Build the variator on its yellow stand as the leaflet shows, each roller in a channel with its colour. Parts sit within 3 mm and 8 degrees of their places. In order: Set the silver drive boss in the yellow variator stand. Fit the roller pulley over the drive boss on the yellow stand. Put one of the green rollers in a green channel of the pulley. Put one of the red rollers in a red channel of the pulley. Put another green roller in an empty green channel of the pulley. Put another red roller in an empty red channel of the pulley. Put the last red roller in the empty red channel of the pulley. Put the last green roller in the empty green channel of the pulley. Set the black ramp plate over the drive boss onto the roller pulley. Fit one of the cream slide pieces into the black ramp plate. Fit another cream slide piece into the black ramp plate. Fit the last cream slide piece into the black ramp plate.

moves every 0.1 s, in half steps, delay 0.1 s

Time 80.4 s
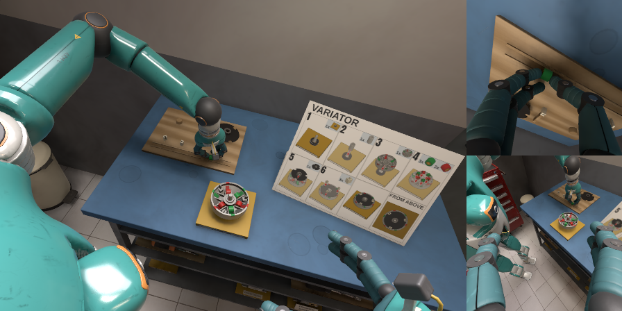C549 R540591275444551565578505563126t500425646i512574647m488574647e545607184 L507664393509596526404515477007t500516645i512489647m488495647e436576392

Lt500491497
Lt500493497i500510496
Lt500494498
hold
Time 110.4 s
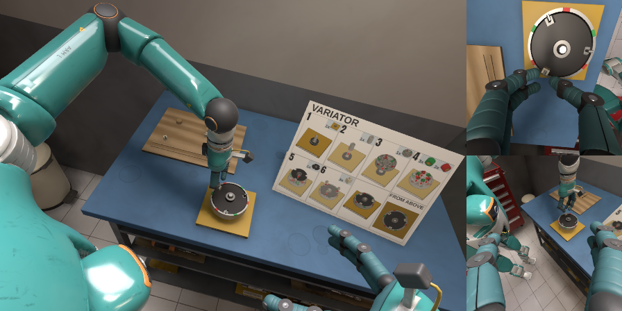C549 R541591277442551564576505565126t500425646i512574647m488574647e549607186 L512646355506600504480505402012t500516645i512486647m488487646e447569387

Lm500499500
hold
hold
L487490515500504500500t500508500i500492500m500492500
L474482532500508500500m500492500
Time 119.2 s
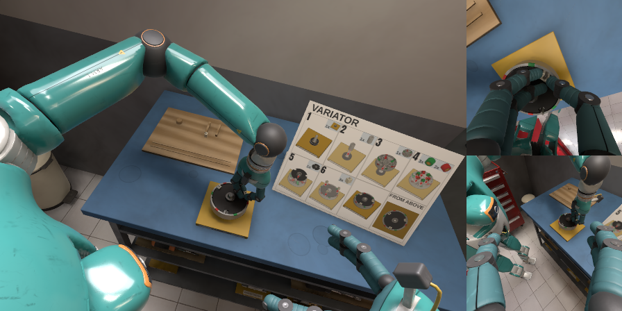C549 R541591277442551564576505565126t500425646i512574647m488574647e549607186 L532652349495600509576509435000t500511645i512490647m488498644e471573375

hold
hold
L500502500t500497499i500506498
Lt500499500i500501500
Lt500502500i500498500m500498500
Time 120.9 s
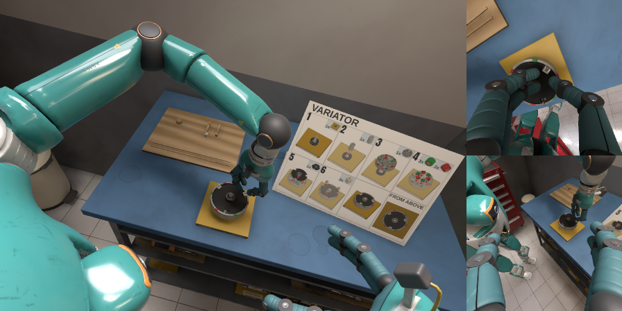C549 R541591277442551564576505565126t500425646i512574647m488574647e549607186 L532645349495599509576510435012t500515645i512485647m488487646e470570375

L491490518500504500500t500508501i500492500m500491501
L483482539498508499500t500508500m500491500
L478488548498510499500
L477500552500512500500
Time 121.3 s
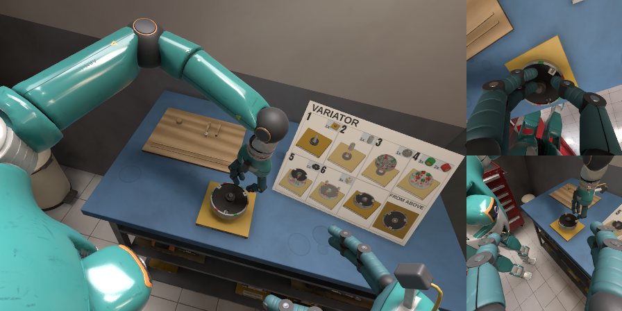C549 R541591277442551564576505565126t500425646i512574647m488574647e549607186 L530643353495599509574509433022t500520646i512481647m488481647e467569377

L477504552500512500500
L477504554498512499500
L468506570498514499500e450496523
L458510590498518499500
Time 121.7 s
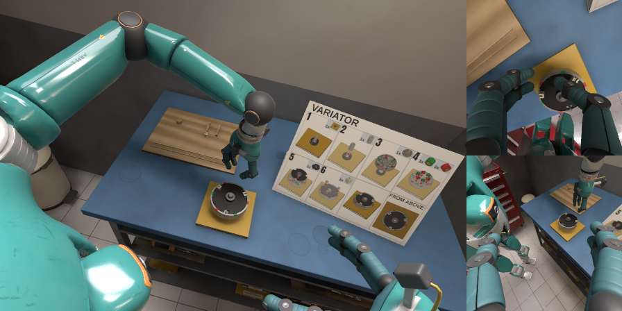C549 R541591277442551564576505565126t500425646i512574647m488574647e549607186 L525643364496600508568509427029t500523645i512477647m488477646e459569382

L456510598498520499500
L456516600498522499500
L456516600501522498500
L457516596501520498500
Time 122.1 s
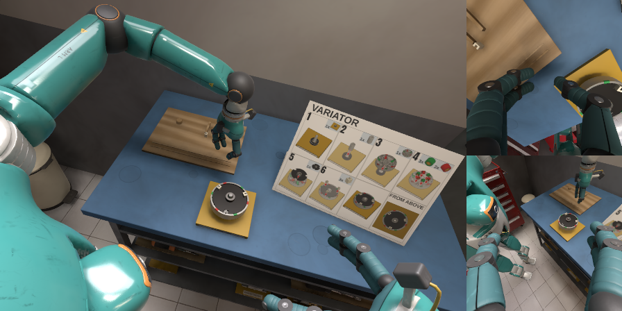C549 R541591277442551564576505565126t500425646i512574647m488574647e548607186 L515646385498600507556507418029t500523645i512477647m488477646e445570388

L457518596498520499500
L456520598498522499500
L457524594498522499500e471508507
L462530585498520499500
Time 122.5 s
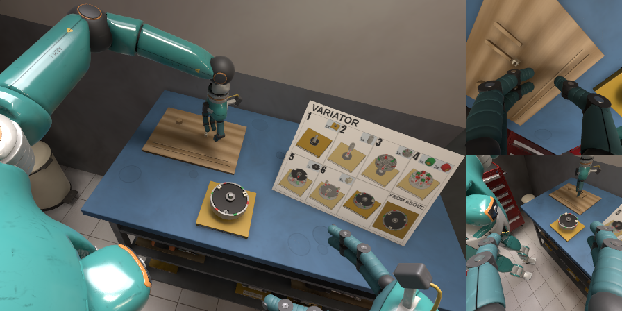C549 R541591277442551564576505565126t500425646i512574647m488574647e548607186 L505650406500600506543506410029t500523645i512477647m488477646e435573391

L474546555501514498500
L489556526
L496542507
L500516500500500500500
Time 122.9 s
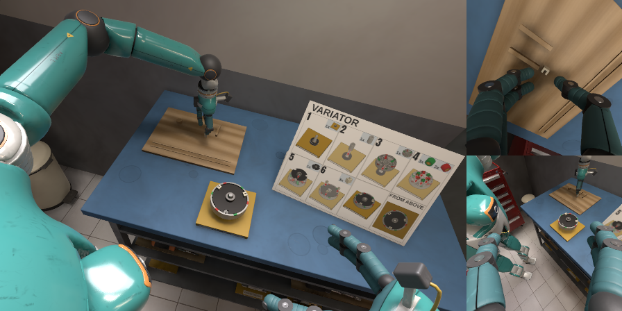C549 R541591277442551564576505565126t500425646i512574647m488574647e549607186 L499659419501600506533505406029t500523645i512477647m488477646e433577392

hold
L500502500
hold
hold
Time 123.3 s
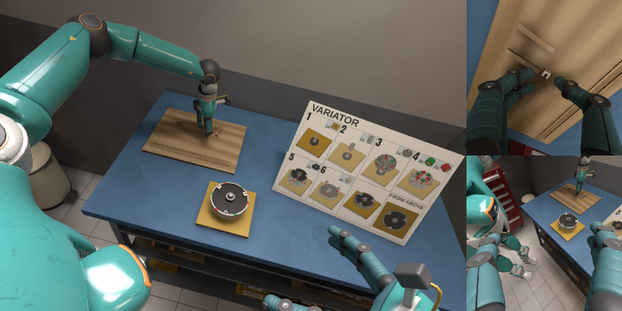C549 R541591277442551564576505565126t500425646i512574647m488574647e549607186 L499661419501600506533505406029t500523645i512477647m488477646e433578392

L499510498500502500500t500497500i500505499m500504500
L497520495t500496500i500506499
L499518496500502500500t500496500i500506500m500504500
L502508499t500496500i500504500m500504500
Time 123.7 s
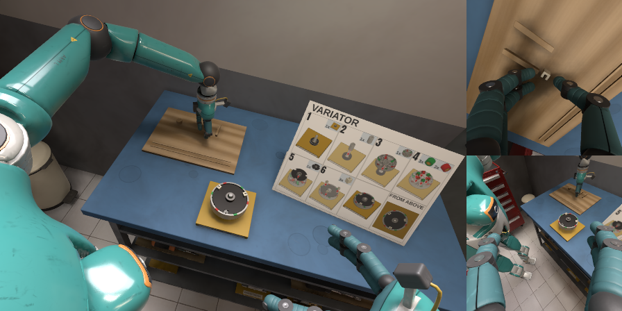C549 R541591277442551564576505565126t500425646i512574647m488574647e549607186 L498664419501600506532505405024t500521645i512480646m488480646e433579392

L501508498t500496500m500504500
Lt500496500i500504500m500504500
Lt500496500m500504500
Lt500496500m500504500
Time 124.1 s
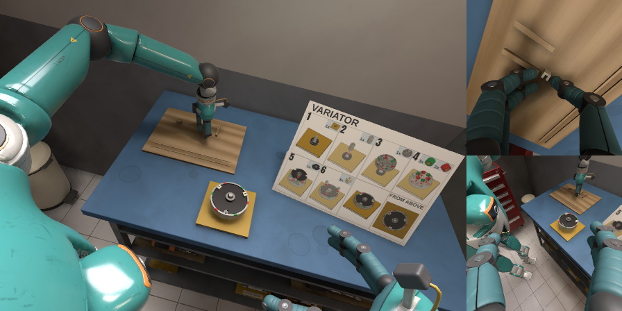C549 R541591277442551564576505565126t500425646i512574647m488574647e548607186 L498664419502600507532506405016t500516645i512482646m488484646e433579392

Lt500496500m500504500
Lt500496500i500504500m500504500
Lt500496500m500504500
Lt500496500i500499500m500504500
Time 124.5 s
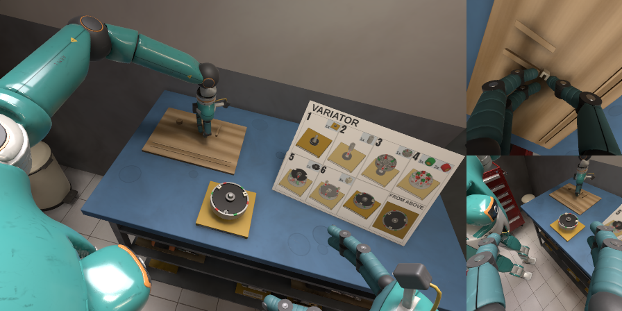C549 R541591277442551564576505565126t500425646i512574647m488574647e549607186 L498664419502600507532506405009t500512645i512483646m488488646e433579392

Lt500496500i500498501m500505500
Lt500501500m500505500
Lt500501500i500498501m500502500
Lt500497498i500501500m500501499
